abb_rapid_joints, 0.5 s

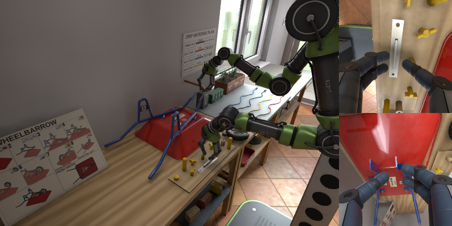R joints -4 14 100 15 -72 -167, 606 -105 223, 0 37 -93, -100 0 0, 20, tips 0 -19 145, 12 18 146, -12 18 146. L joints 9 -31 121 9 -51 167, 332 246 76, 0 -1 -100, 100 -3 0, 21, tips 0 19 145, 12 -18 146, -12 -19 147. Torso joints 717. Base. Camera -59 967 730, 58 -66 -48, -75 -66 1
T_ROB_R: MoveAbsJ [-4.1,14.0,100.4,14.7,-72.1,-167.2], vmax, fine, tool0;
T_ROB_R: g_MoveTo 19.7;
T_ROB_R: Set_thumb [0.0,-18.8,145.3];
T_ROB_R: Set_index [11.5,18.0,146.4];
T_ROB_R: Set_middle [-11.5,18.0,146.4];
T_ROB_L: MoveAbsJ [8.9,-31.0,120.9,8.9,-50.6,166.6], vmax, fine, tool0;
T_ROB_L: g_MoveTo 20.8;
T_ROB_L: Set_thumb [0.0,19.4,145.3];
T_ROB_L: Set_index [11.5,-18.2,146.3];
T_ROB_L: Set_middle [-11.5,-18.9,147.0];
Set_torso [717.0];
Set_base [0.0,0.0,0.0];

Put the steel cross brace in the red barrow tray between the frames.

T_ROB_R: g_MoveTo 20.3;
T_ROB_R: Set_thumb [0.0,-19.1,145.4];
T_ROB_R: Set_index [11.5,18.3,146.5];
T_ROB_R: Set_middle [-11.5,18.3,146.5];
T_ROB_L: MoveAbsJ [8.8,-30.2,114.3,9.7,-44.8,165.5], vmax, fine, tool0;
T_ROB_L: Set_thumb [0.0,19.4,144.8];
T_ROB_L: Set_index [11.5,-18.5,146.4];
T_ROB_L: Set_middle [-11.5,-18.8,147.0];
Set_base [0.0,0.2,0.0];
